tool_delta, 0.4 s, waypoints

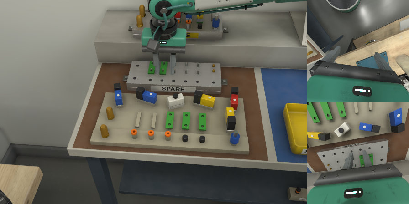R 3 577 686, 0 100 0, -99 0 11, 30. L -243 416 134, 0 100 0, -66 0 -75, 110. Base. Camera 636, -4 72 70, 100 5 0

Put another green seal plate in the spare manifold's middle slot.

R638476500500500499500 L500500500500500500500 B500500500
